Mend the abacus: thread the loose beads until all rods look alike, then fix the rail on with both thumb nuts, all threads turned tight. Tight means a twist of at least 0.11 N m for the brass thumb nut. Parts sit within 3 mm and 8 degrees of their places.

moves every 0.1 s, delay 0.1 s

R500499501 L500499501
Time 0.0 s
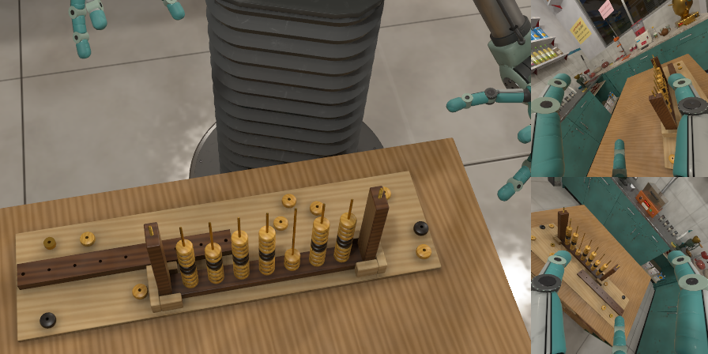C558 R458698424535552422413488452142t500418647i571541647m429541647e386712484 L585723395416507447447504585142t500582647i571459647m429459647e626774469

hold
R502499500501500499500
R505500498502500498500e503498495
R510502495504501497500e504495491
R514504493507502496500e505490488
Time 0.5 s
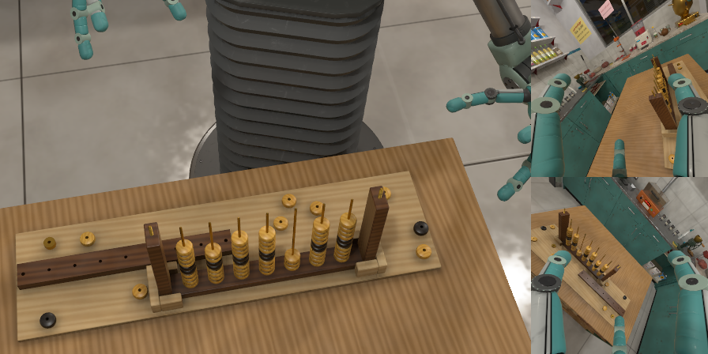C558 R459698423536553423413490452142t500418647i571541647m429541647e387712483 L585723395416507447447504585142t500582647i571459647m429459647e626774469

R517505491509503495500e508486484
R520507489510503495500e509483482
R522508487512504495500e511480481 Le501499499
R524511486513506495500e514476479
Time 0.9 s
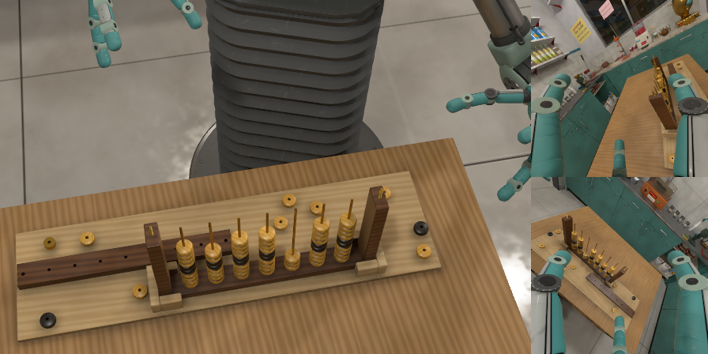C558 R465700420536558427411499455142t500418647i571541647m429541647e389708479 L585723395416507447447504585142t500582647i571459647m429459647e626775469

R523512485514508496500e514474479
R522514484514510497500e515471480
R519515484514512498500e517466482
R516516484513514499500e517465484
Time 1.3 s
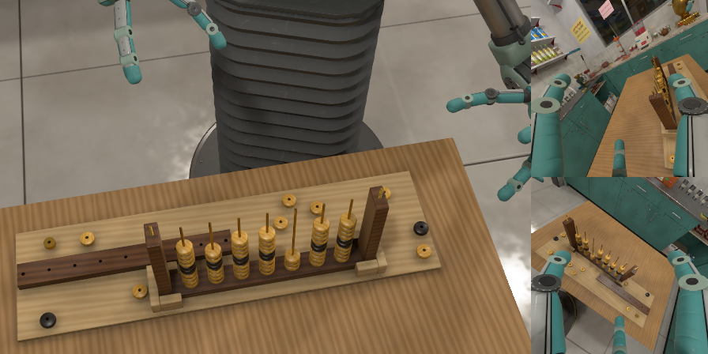C558 R473705414533568435407510464142t500418647i571541647m429541647e393699472 L585723395416507447447504585142t500582647i571459647m429459647e627774469

R511516485512515500500e518464487
R506515485510516501500e518465489
R502514485509517502500e518465491
R497512486507518503500e517467493
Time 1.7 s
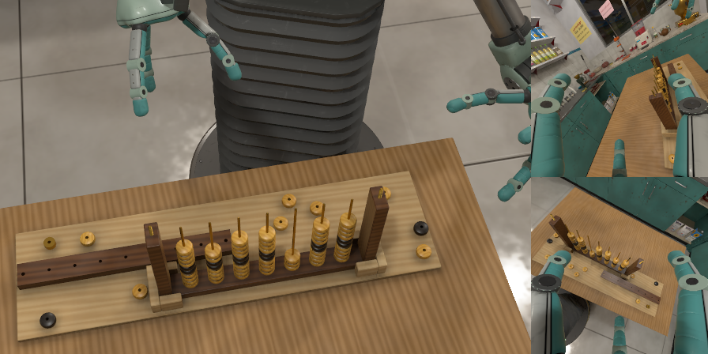C558 R476711409522577440403514482142t500418647i571541647m429541647e399687467 L585724395416507447447504585142t500582647i571459647m429459647e627774469

R494510488505517503500e516469496
R491508489504516503500e514472498
R490505491502514502500e511477500
R490503493501511502500e509483500
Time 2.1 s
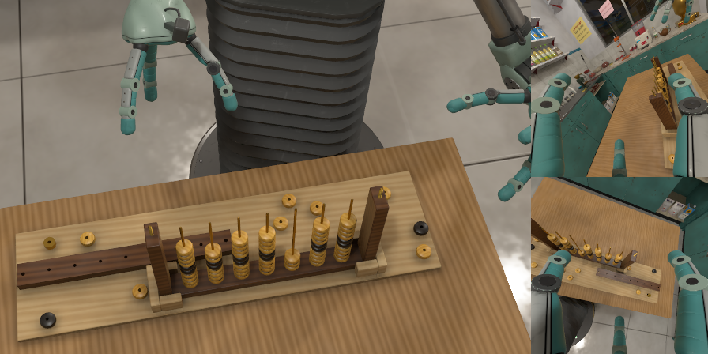C558 R474715404508581442401511502142t500418647i571541647m429541647e404676466 L585724395416507447447504585142t500582647i571459647m429459647e627774469

R492502496501508501500e507488500
R495501498501505501500
hold
hold
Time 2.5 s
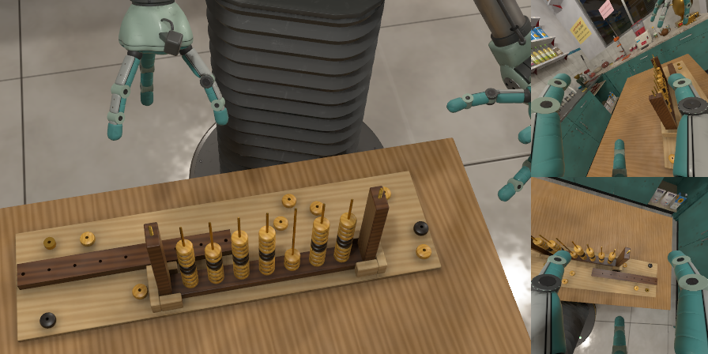C558 R471716402501582443401510512142t500418647i571541647m429541647e407671466 L585723395416507447447504585142t500582647i571459647m429459647e627774469

hold
hold
hold
R499498502
R499497503
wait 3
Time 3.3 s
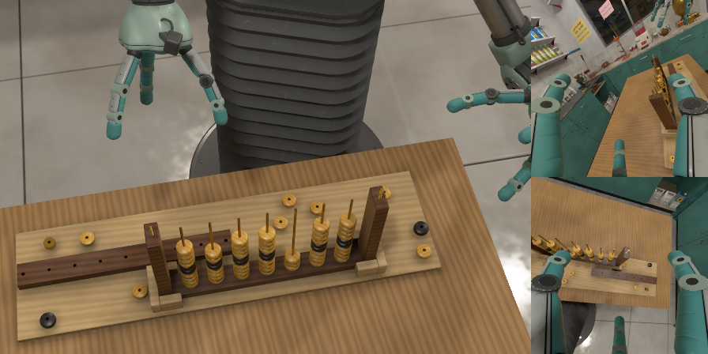C558 R471716403501582443401510512142t500418647i571541647m429541647e407670466 L585723395416507447447504585142t500582647i571459647m429459647e627774469

hold
R499499501 B500500504
B500499515
B499498530
B499497545
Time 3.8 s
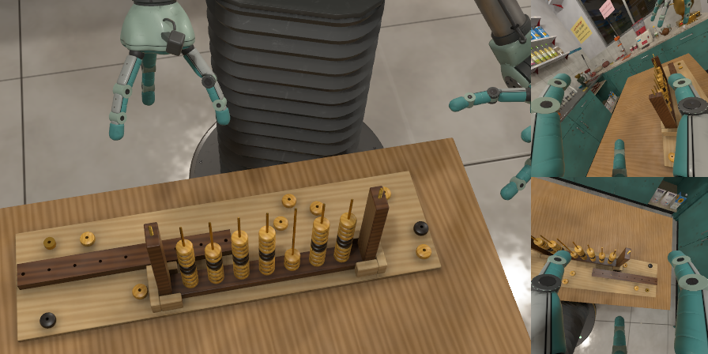C558 R473716402502582443401510511142t500418647i571541647m429541647e408670464 L587723396417507445445504584142t500582647i571459647m429459647e628774471

B499496557
L500498502 B499495567
B499495572
B499494574
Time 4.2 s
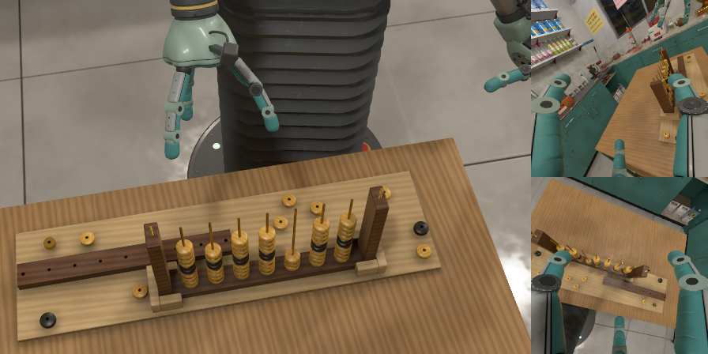C558 R495716395512582444401510492142t500418647i571541647m429541647e421670442 L607723410428507431431504572142t500582647i571459647m429459647e634774494

B499494573
B499495568
B500496560
B500497548
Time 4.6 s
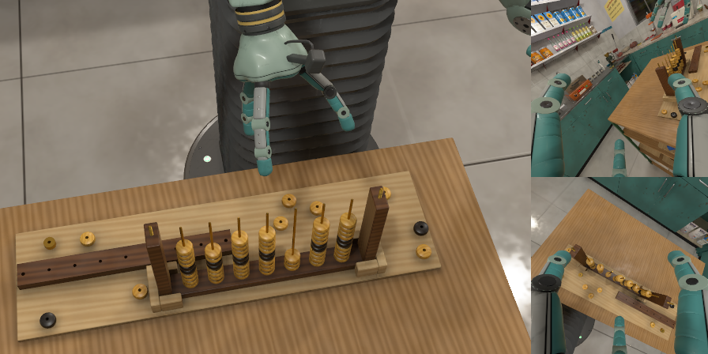C558 R516716392522582448404510474142t500418647i571541647m429541647e433670427 L625723428442507419419504558142t500582647i571459647m429459647e636774512

B499498535
B499499519
hold
hold
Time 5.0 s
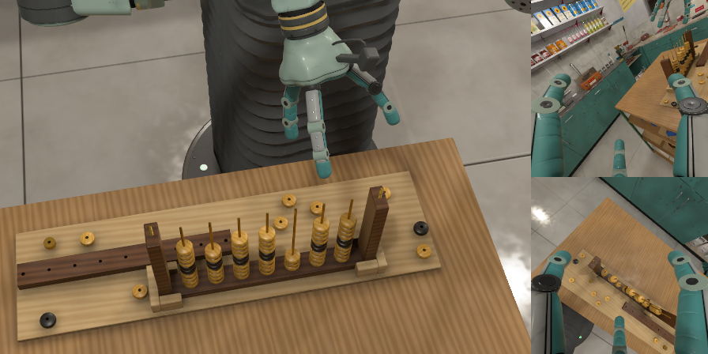C558 R530716393528582450407509464142t500418647i571541647m429541647e443670418 L634723440451507413413503549142t500582647i571459647m429459647e635774525

hold
hold
hold
hold
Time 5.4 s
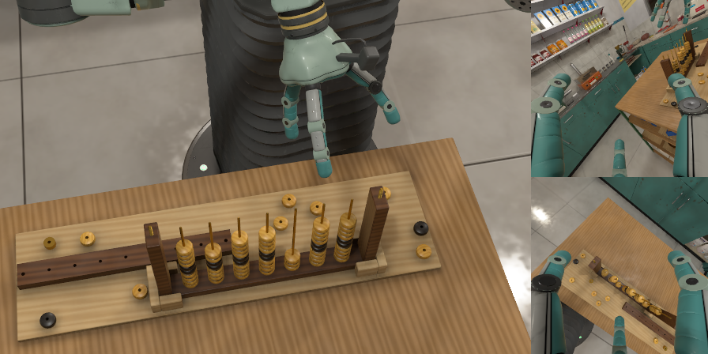C558 R530716393528582450407510464142t500418647i571541647m429541647e443670418 L633723440451507413413504549142t500582647i571459647m429459647e635774525

R497501504501499501500t500504500i497498500m503498500
R495506507502497502500t500512500i490494500m510494500
R492520513504495504500i490494500m510494500
R490534517507492507500t500510499i491495499m509495499
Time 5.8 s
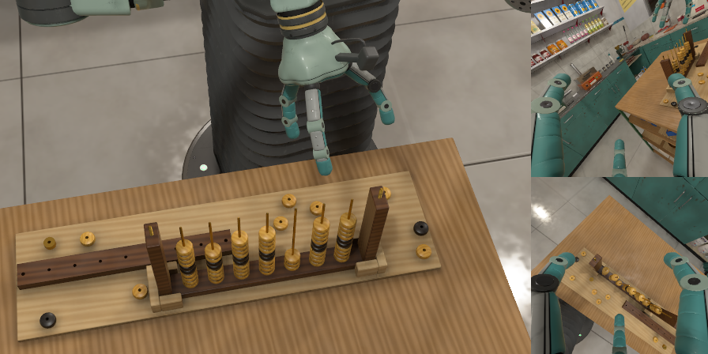C558 R529717394527583452408509462131t500427647i564537647m436537647e443671418 L633723440451507413413504549142t500582647i571459647m429459647e635774525

R488548521509490509500t500506500i491495500m509495500
R487555523510488510500t500505500i490495500m510495500
R487560523511488510500t500505500i490494500m510494500
R487561523511487510500t500506500i490494500m510494500
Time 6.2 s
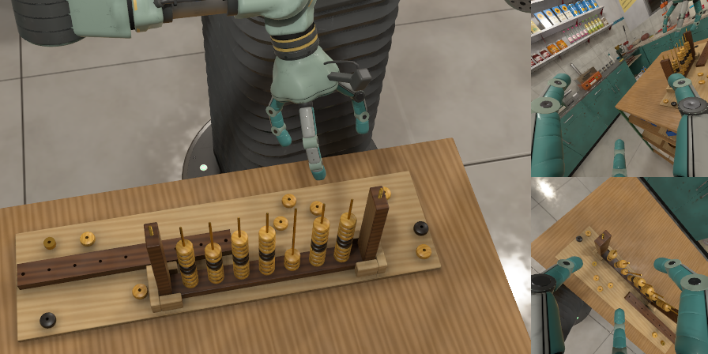C558 R525733401524590463412504453108t500435647i552530647m448530647e442676416 L633723440451507413413504549142t500582647i571459647m429459647e635774525

R488562522511487510500t500508500i490494500m510494500
R488562521511487511500t500508500i490494500m510494500
R489563521511487511500t500509500i490494500m510494500
R489563520511488511500t500509500i490494500m510494500
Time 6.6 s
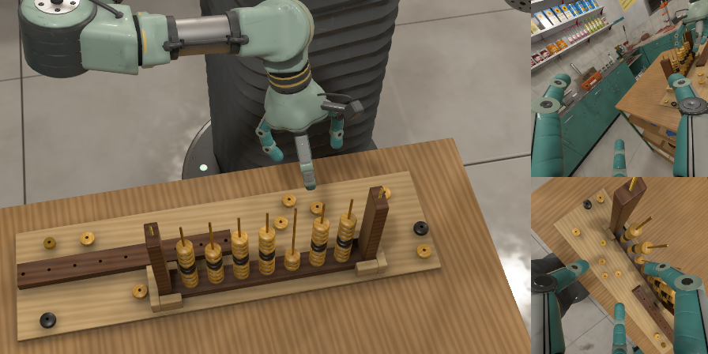C558 R521757409515597480421500439080t500446647i539522647m461522647e443689412 L633723440451507413413504549142t500582647i571459647m429459647e635774525

R490563519511488510500t500509500i489494500m511494500
R491562517510488510500t500511500i489494500m511494500
R492556514509489509500t500512500i489494500m511494500
R494547511508490508500t500512500i495497500m505497500
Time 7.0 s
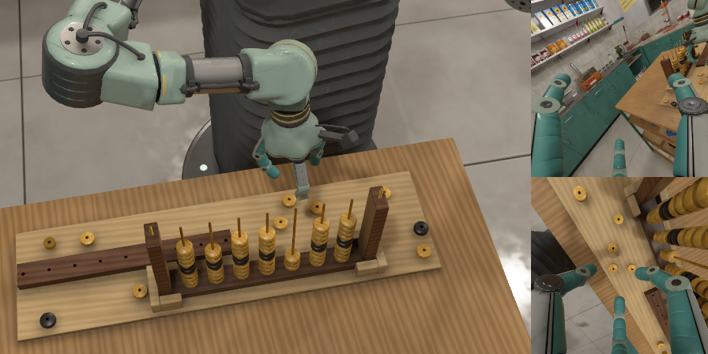C558 R518776415507599493429500430055t500457647i528516647m472516647e447697410 L633723440451507413413504549142t500582647i571459647m429459647e635774525

R496533508506493505500t500512500i496497500m504497500
R497522505504496503500t500506499i498499499m502499499
R498512503502498502500t500507498i488493496m512493496
R498507501501499501500t500503500i499500500m501500500
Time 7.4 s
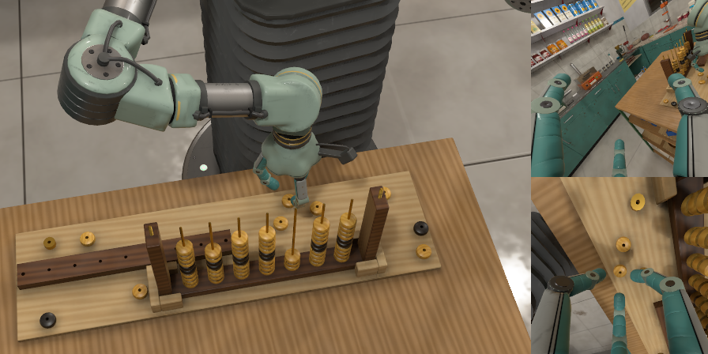C558 R517788417501600500435500424038t500470646i522513646m478513646e451705408 L633723440451507413413504549142t500582647i571459647m429459647e635774525

Rt500503501
R499501501500499500500t500499501i502501501m498501501
R499500501t500502500i502501500m498501500
hold
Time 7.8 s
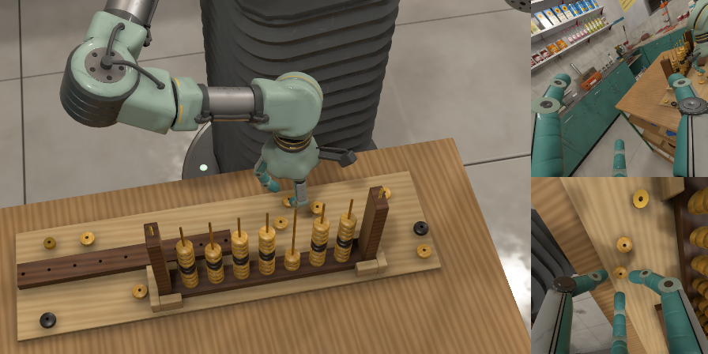C558 R517789417500600500435500424034t500472647i520512646m480512646e451706408 L633723440451507413413504549142t500582647i571459647m429459647e635774525

Ri502501500m498501500
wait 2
R499505500
R500511500
R500518500
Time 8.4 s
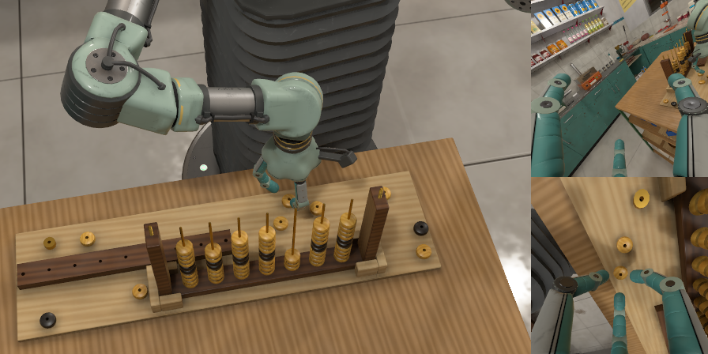C558 R517790417500600500436500423035t500474646i522513646m478513646e452706408 L633723440451507413413504549142t500582647i571459647m429459647e635774525

R500519500
R500516500
R500511500
R499507500
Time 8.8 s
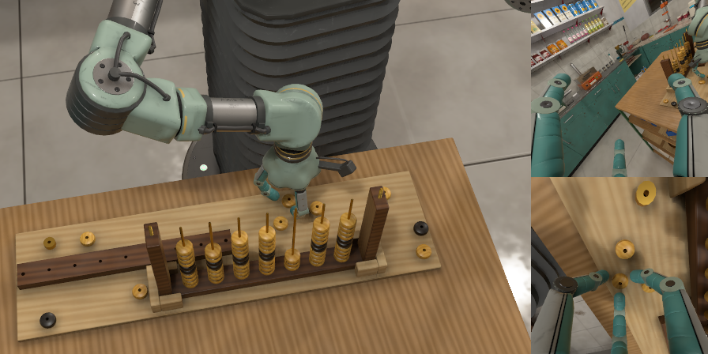C558 R517797417500600501436500423035t500474646i522513646m478513646e453711408 L633723440451507413413504549142t500582647i571459647m429459647e635774525

R499504500
hold
Rt500504500i497498500m503498500
hold
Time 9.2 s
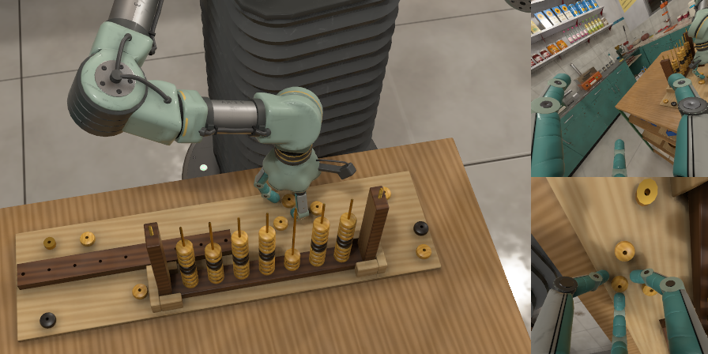C558 R518797417500600500436500423035t500475646i522513646m478513646e453712408 L633723440451507413413504549142t500582647i571459647m429459647e635774525

Rt500504500m503498500
Rt500504500i497498500m503498500
Rt500504500i497498500m503498500
Rt500504500i497498500m503498500
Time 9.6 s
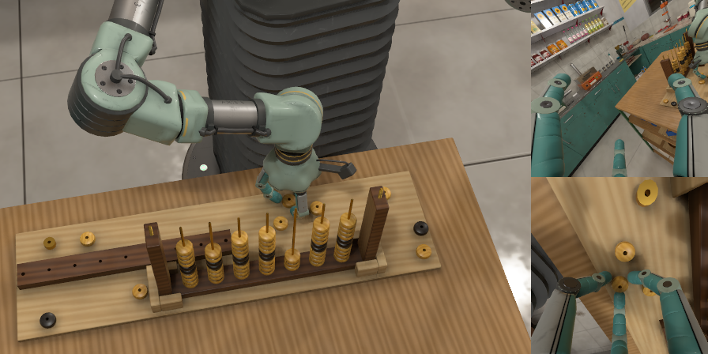C558 R518797417500600500436500423027t500479646i519511646m481511646e453712408 L633723440451507413413504549142t500582647i571459647m429459647e635774525

Rt500501500i499500500m501500500
Rt500504498i496498498m505497498
Rt500505498i494497497m506496497
hold
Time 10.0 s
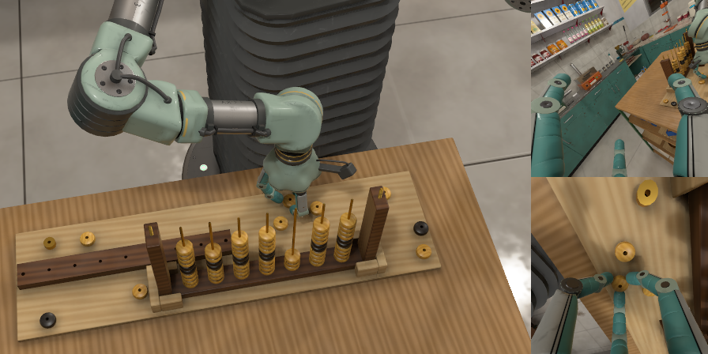C558 R518798417500600501436501423022t500481646i517510646m483509646e453712408 L633723440451507413413504549142t500582647i571459647m429459647e635774525

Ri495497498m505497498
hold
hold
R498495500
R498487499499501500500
